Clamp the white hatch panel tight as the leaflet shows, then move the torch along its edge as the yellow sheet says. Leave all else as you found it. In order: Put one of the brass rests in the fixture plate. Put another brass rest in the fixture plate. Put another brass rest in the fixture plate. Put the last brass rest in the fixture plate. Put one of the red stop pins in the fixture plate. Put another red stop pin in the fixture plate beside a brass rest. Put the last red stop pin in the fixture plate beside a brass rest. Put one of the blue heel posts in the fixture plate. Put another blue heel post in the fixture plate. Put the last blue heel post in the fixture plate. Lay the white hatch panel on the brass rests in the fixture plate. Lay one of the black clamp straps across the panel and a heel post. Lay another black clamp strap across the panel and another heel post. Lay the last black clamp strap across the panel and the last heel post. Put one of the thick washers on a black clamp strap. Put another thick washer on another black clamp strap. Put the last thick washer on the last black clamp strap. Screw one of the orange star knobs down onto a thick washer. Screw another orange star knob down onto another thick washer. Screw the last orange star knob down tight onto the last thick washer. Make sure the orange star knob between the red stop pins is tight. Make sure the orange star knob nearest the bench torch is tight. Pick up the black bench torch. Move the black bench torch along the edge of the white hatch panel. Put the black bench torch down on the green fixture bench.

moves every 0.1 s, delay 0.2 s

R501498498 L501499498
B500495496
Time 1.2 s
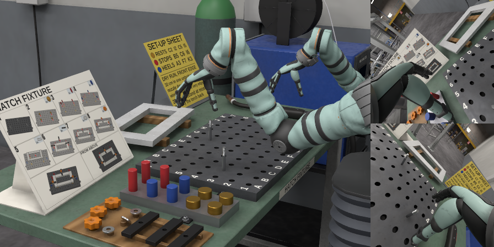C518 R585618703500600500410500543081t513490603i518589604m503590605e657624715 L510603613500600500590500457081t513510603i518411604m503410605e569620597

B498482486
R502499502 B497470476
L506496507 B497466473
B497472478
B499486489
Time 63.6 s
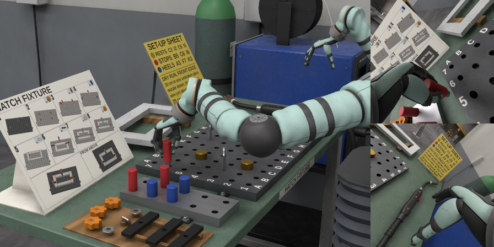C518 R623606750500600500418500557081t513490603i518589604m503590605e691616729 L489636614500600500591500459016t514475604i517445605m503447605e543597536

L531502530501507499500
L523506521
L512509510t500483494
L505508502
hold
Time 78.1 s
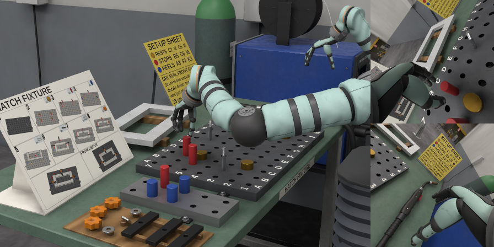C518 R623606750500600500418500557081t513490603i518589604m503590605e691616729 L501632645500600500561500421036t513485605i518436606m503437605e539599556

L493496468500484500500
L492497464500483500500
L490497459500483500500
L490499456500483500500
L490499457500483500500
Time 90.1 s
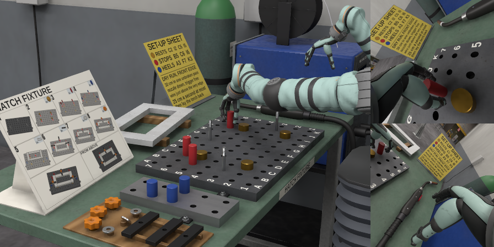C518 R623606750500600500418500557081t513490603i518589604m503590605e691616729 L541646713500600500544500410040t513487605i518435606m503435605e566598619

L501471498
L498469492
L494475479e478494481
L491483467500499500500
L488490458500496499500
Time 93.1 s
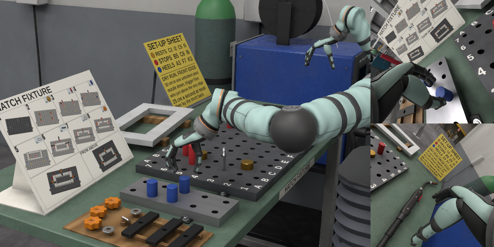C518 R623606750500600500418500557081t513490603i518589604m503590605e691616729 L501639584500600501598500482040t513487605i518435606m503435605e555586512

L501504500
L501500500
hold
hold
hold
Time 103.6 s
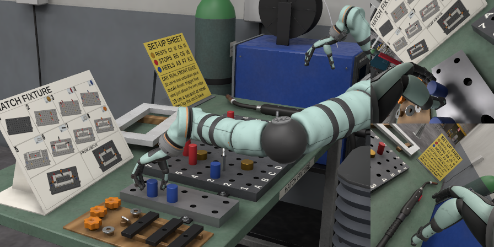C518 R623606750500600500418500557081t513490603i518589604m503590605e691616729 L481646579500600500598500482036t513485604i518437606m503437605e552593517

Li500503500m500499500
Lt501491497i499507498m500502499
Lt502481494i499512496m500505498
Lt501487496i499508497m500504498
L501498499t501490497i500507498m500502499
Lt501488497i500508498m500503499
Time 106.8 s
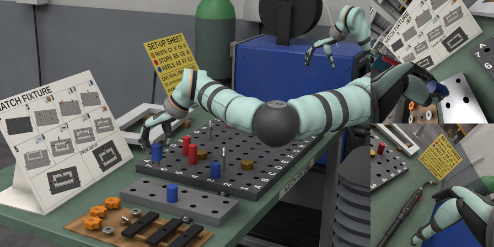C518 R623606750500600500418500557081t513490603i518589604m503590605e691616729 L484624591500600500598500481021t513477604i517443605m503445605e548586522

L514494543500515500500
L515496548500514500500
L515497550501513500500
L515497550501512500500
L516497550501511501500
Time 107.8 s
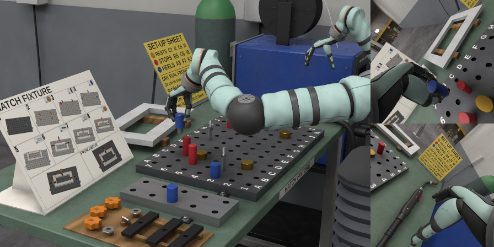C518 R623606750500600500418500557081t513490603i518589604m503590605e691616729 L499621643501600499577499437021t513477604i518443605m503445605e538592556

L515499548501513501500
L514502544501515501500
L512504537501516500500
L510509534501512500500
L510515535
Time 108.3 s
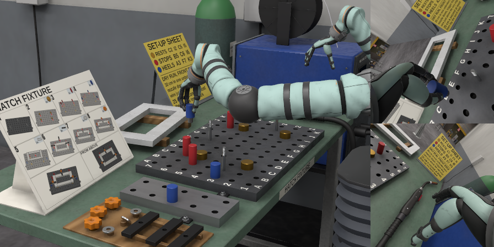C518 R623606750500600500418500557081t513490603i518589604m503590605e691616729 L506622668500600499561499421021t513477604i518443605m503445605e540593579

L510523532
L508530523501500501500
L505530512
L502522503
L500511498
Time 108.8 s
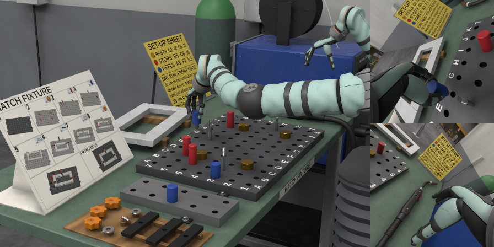C518 R623606750500600500418500557081t513490603i518589604m503590605e691616729 L511633686501600499552499415021t513477604i518443605m503445605e547596596

L500503497
hold
hold
hold
hold
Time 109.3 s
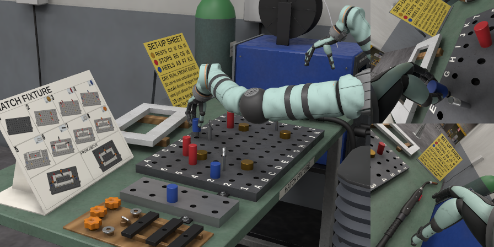C518 R623606750500600500418500557081t513490603i518589604m503590605e691616729 L511640687500600500552500415021t513477604i518443605m503445605e548599598

hold
L501497497
hold
hold
hold
L500498498
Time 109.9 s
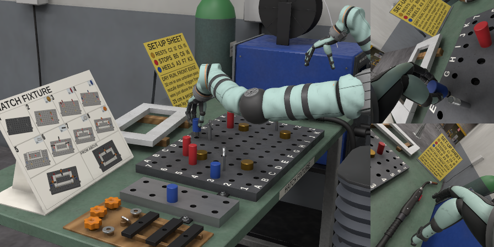C518 R623606750500600500418500557081t513490603i518589604m503590605e691616729 L511640687500600500552500415021t513477604i518443605m503445605e548599597

L500499498
L500501498
L501503498
L501505498
L501507498
L501508498
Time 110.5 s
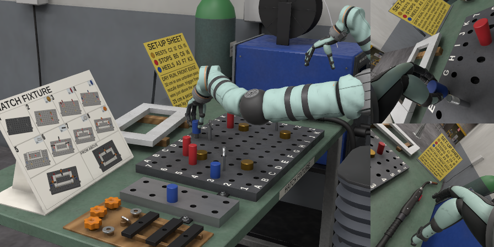C518 R623606750500600500418500557081t513490603i518589604m503590605e691616729 L511642687500600500552500415021t513477604i518443605m503445605e548600597

L501507498
hold
L500499498
hold
hold
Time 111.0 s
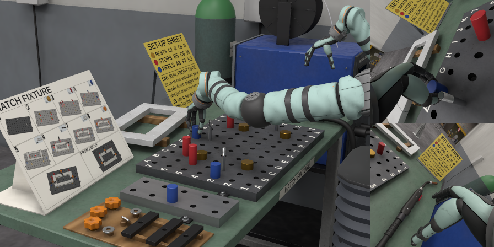C518 R623606750500600500418500557081t513490603i518589604m503590605e691616729 L511646687500600500552500415021t513477604i518443605m503445605e549602598

Lt502487496i499510497
Lt501495499i500503499m500501499
Lt500501500i500499500m500499500
Li500499500m500498500
Lt500502500i500498500m500498500
Lt500502500i500498500m500497500
Lt500506500i500494500m500494500
Lt500508500i500493500m500492500
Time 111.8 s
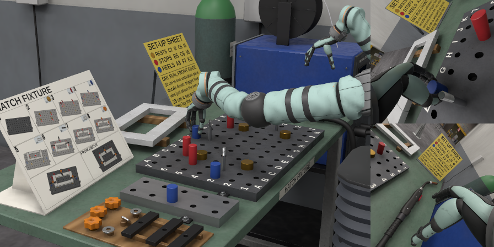C518 R623606750500600500418500557081t513490603i518589604m503590605e691616729 L511646687500600500552500415025t513479604i518441605m503443605e549602598

Lt500506500i499495500
hold
hold
hold
hold
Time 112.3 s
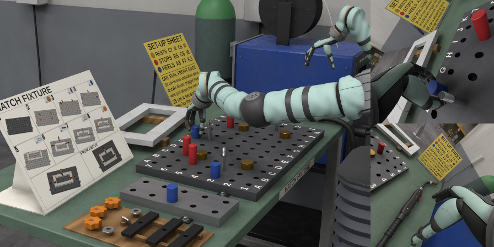C518 R623606750500600500418500557081t513490603i518589604m503590605e691616729 L511646687500600500552500415040t513487604i518434605m503434605e549602598

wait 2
L501492499
L501485498
L500476495
L500470489
L498473475e486491476
L495479462
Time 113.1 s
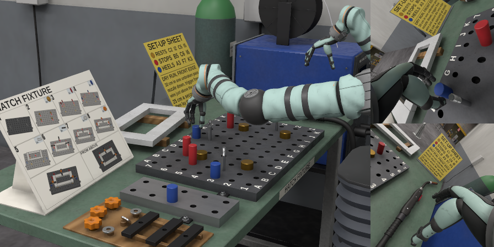C518 R623606750500600500418500557081t513490603i518589604m503590605e691616729 L511639686500600500552500415040t513487604i518434605m503434605e548600597

L494487459500495499500
L495493461500489499500
L495496459500485499500
L494497456499484499500
L493498451499485499500
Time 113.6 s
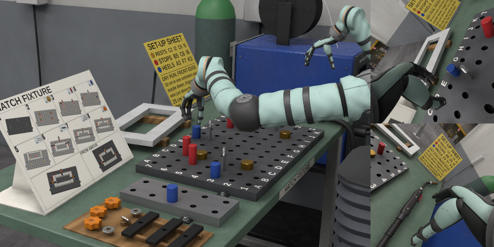C518 R623606750500600500418500557081t513490603i518589604m503590605e691616728 L508631669500600501559501419040t513487604i518434605m503434605e541598579

L492498447500487499500
L492499445500488500500
L492500445499488500500
L493499446499487499500
L493499446499487499500
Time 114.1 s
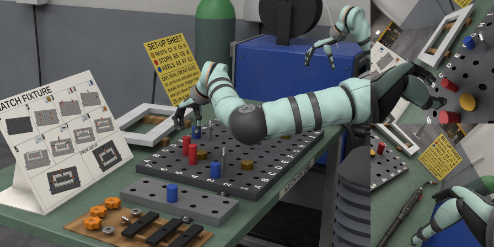C518 R623606750500600500418500557081t513490603i518589604m503590605e691616728 L504630640499600501580501439040t513487604i518434605m503434605e539598555

L492500446500488499500
L492499446500488499500
L493499445499487499500
L493499446499487500500
L493500449499486500500
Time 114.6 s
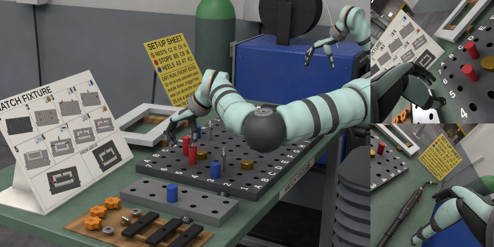C518 R623606750500600500418500557081t513490603i518589604m503590605e691616729 L499630611500600501592500460040t513487604i518434605m503434605e544593532

L493501453499484500500
L494502459500485500500
L495503463500487500500
L495508462499492500500
L495514461
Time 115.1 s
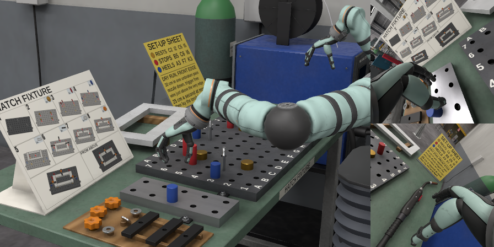C518 R623606750500600500418500557081t513490603i518589604m503590605e691616729 L496631585500600501599500486040t513487604i518434605m503434605e552585515

L497522471
L499527485
L500523495
L500516499
L501507500
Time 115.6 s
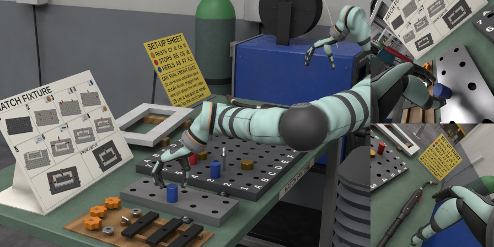C518 R623606750500600500418500557081t513490603i518589604m503590605e691616729 L494643571500600500600500490040t513487604i518434605m503434605e559583508

L501500500500500500500
hold
hold
hold
hold
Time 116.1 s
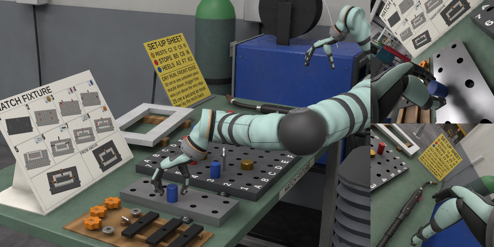C518 R623606750500600500418500557081t513490603i518589604m503590605e691616729 L494646571500600500600500490040t513487604i518434605m503434605e558585508

L501499500
L501499501
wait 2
Lt500497500i500503500m500502501
Lt500491500i500509500m500508501
Lt500497500i500504500m500504500
Lt500492499i500505499
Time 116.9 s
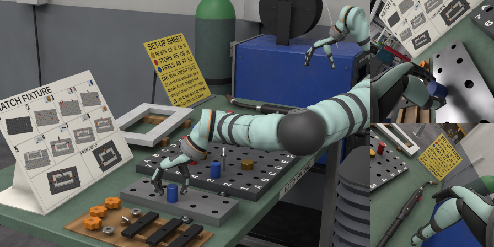C518 R623606750500600500418500557081t513490603i518589604m503590605e691616729 L493646571500600500600500490039t513486604i518435605m503435605e558586508

Lt500499500i500503500m500503500
Lt500497500i500505500m500505500
Lt500502500
Lt500497500i500502500m500501500
Lt500490498i500506498m500501499
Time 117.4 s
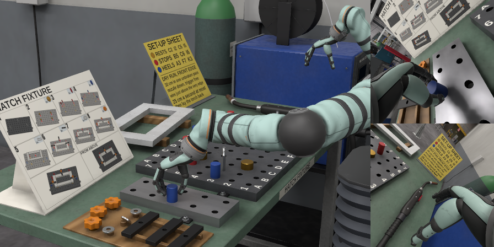C518 R623606750500600500418500557081t513490603i518589604m503590605e691616729 L493646571500600500600500490025t513480604i518442606m503443605e558586508

Lt501488498
hold
Lt501488497i500509498m500504499
L501498500t501486496i499511497
Lt501484496i499512497m501505499
Lt502484495
Lt502483495i500513496
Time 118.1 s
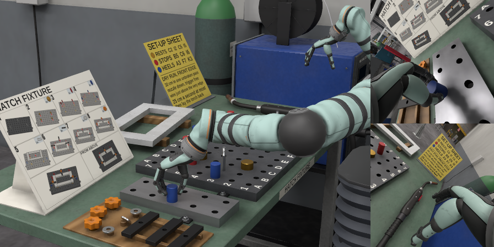C518 R623606750500600500418500557081t513490603i518589604m503590605e690616729 L494646571500600500600500490021t513478604i518443605m503444605e558586508

hold
hold
hold
L501495500
L501491500
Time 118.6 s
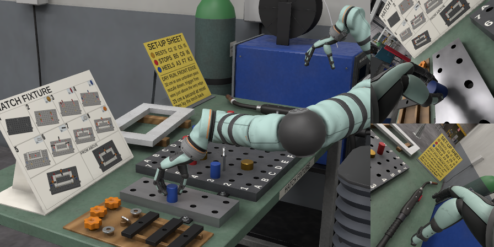C518 R623606750500600500418500557081t513490603i518589604m503590605e691616729 L494646571500600500600500490021t513478604i519444605m504444605e558586508

L501488499
L501487499t503483495m500505498
L501485500t503481494i498514496m500506498
L501486500t503478492i498515495m500507497
L501491499t503477492i498516495
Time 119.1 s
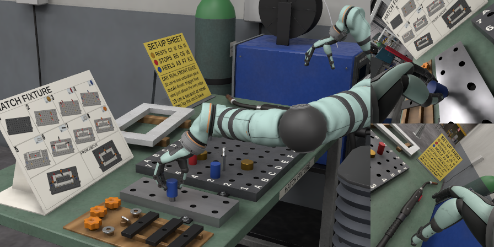C518 R623606750500600500418500557081t513490603i518589604m503590605e691616729 L494642571500600500600500490021t513478604i519444605m504444605e558583508

Lt503478492
Lm500506498
Lt503479493i500515495
L501496500t502481493
L502491500t502482494i500514495m500505498
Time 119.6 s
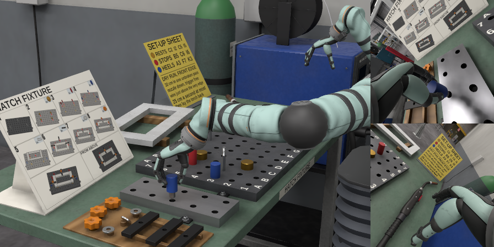C518 R623606750500600500418500557081t513490603i518589604m503590605e691616729 L493639571500600500600500490020t514477604i517443605m503445605e559582508

L502484501
L504472504t501483495i499513496
L507462508
L511461515t502481494i499514496
L515466523500501500500
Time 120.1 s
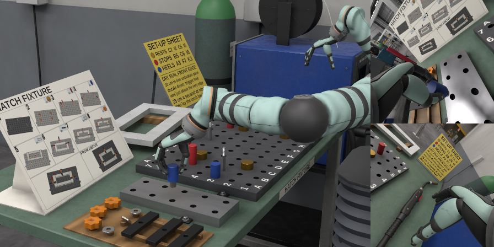C518 R623606750500600500418500557081t513490603i518589604m503590605e691616729 L494633572500600500600500490021t514477604i518444605m503445605e559579508

L517477526500506500500
L519487527500512500500
L522494532500513500500t502482495i499513496
L526497538501512499500
L528498543501512499500t502483495m501504499
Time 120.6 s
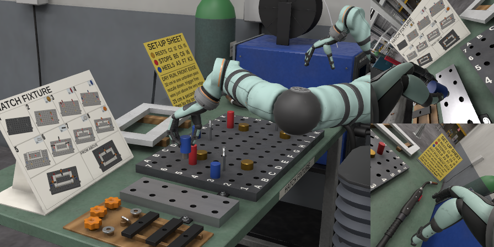C518 R623606750500600500418500557081t513490603i518589604m503590605e690616729 L502618584500600500598500481021t514477604i518444605m503445605e556576511

L530498545500511500500
L530498544500511500500
L530498544501511500500i499512496
L530498544501512500500
L529498544500512500500
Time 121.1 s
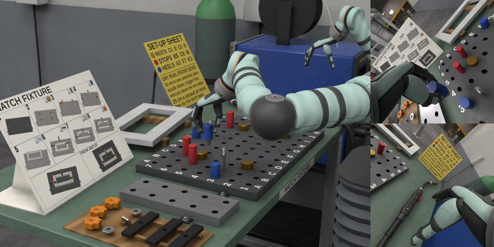C518 R623606750500600500418500557081t513490603i518589604m503590605e691616729 L517618608500600500592500460021t514478604i518444605m504445605e546583524

L529498543500511500500
L530497543501511500500
L530497544501511500500
L529498544501511500500
L529498543500512500500
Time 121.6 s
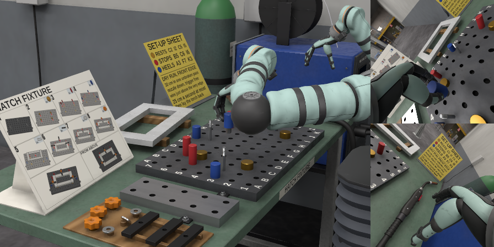C518 R623606750500600500418500557081t513490603i518589604m503590605e691616729 L534618635500600500580500440021t514477604i518444605m504445605e538588546

L529498543500512499500
L529498543501511499500
L529497543501511500500e507509545
L529497543501511500500e511510545
L529498543501511500500e513506542
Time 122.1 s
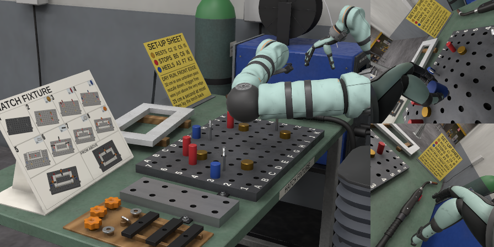C518 R623606750500600500418500557081t513490603i518589604m503590605e691616729 L550618660500600499565499424021t514477604i518444605m504445605e538589572

L529498542502511500500
L529498542502512500500
L529497543501512500500
L528498543501511500500
L527498541501511500500
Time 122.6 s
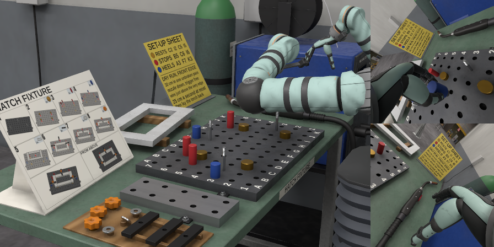C518 R623606750500600500418500557081t513490603i518589604m503590605e691616729 L566618685500600499547499412021t514477604i518444605m504445605e545592596

L525499539502511500500
L521501532502512499500
L517506526502512499500
L515517524502508500500
L515527522
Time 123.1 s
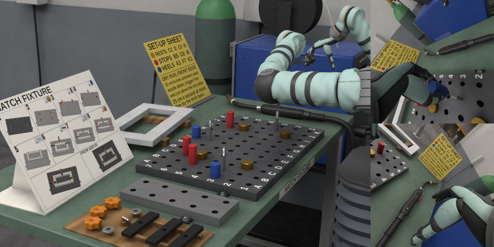C518 R623606750500600500418500557081t513490603i518589604m503590605e691616729 L580619706500600499526499403021t514477604i518444605m504445605e559591615

L511535515501500500500e516506511
L506537508e507499506
L501528502e502496503
L498517499e500496501
L498506498e500498501
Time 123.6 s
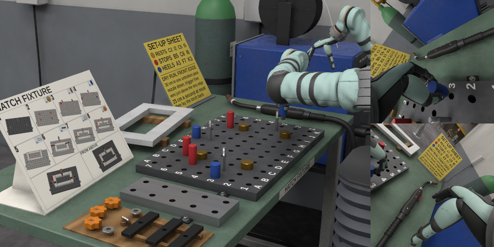C518 R623606750500600500418500557081t513490603i518589604m503590605e691616729 L586637716500600499521499402021t514477604i518444605m504445605e568593622

L499500498e501500501
hold
hold
hold
hold
L500497497
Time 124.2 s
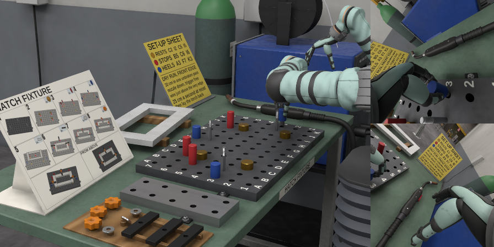C518 R623606750500600500418500557081t513490603i518589604m503590605e691616729 L586640716500600500521500402021t514477604i518444605m504445605e568592622

hold
L500497497
hold
hold
hold
L500501498
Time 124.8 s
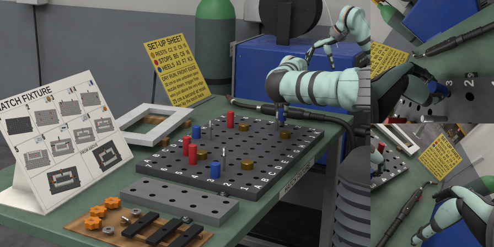C518 R623606750500600500418500557081t513490603i518589604m503590605e691616729 L586640716500600500522500402021t514477604i518444605m504445605e567592621

L500504498
L501506499
L501508499
L500508498
L500506498e502499502
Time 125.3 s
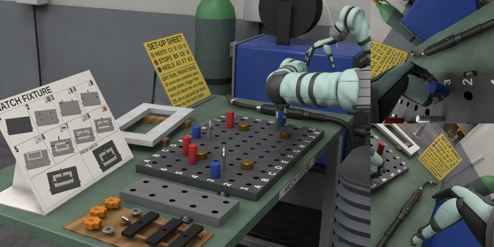C518 R623606750500600500418500557081t513490603i518589604m503590605e691616729 L586643716500600500522500402021t514477604i518444605m504445605e568594622

L501503498
hold
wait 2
Rt500505501i500495501m500495500 Lt500491498i499507499m500503499
Lt500499500i500501500m500501500
Rt500504501i500495501m500495500 Lt500501500i500499500m500499500
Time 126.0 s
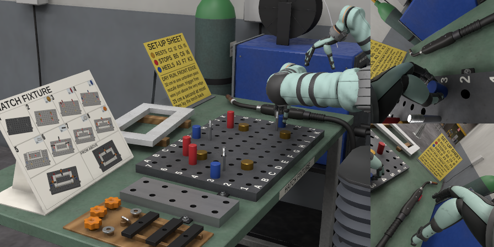C518 R623606750500600500418500557081t513490603i518589604m503590605e691616729 L586646716500600500521500402021t514477604i518444605m504445605e568594622

Rt500506500i500495500m500495500 Lt500502500i500498500m500498500
Rm500495500 Lt500502500i500498500m500497500
Rt500505501i500498500m500499500 Lt500502500i500497500m500497500
Rt500517501i500489501m500494500 Lt500508500i500492500m500492500
Rt499500500i500499500m500498500 Lt500513500i500487500m500487500
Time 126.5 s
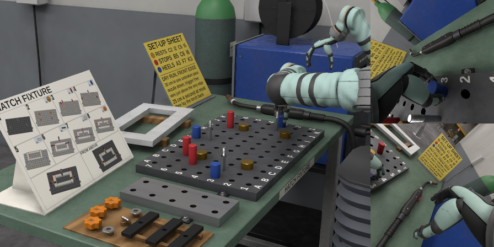C518 R623606750500600500418500557070t513498604i518580605m503581605e691616729 L586646716500600500522500402026t513480605i518441606m503442605e568594622

Rt500498499i500501500 Lt499517500i500484500m500483500
Ri500505499m500501500 Lt499515500i500486500m500485500
Lm500490500
hold
hold
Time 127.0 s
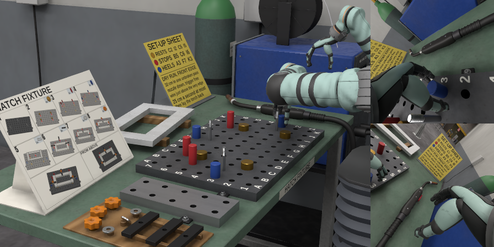C518 R623606750500600500418500557067t513500604i518579606m504579605e691616729 L586646716500600500522500402062t513498605i518423606m503424605e568594622

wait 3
L500495499
L500490499
R497498498 L499479498
R491497497 L498466497
R480497495501499501500 L491462494
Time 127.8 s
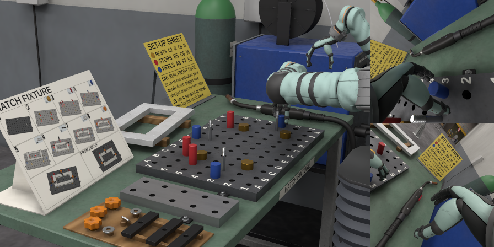C518 R623606750500600500418500557068t513499604i518579605m504579605e691616729 L585644716500600500521500402068t512501605i518421606m503421605e568593622

R468497492501498502500e470502504 L482466490
R457496490501497502500e460502504 L476475489500497500500
R451495490501496502500e454501503 L476486489501491501500
R448495489501496502500e451502499 L475492488502487501500
R448495489502497503500e449503495 L469496485502486502500
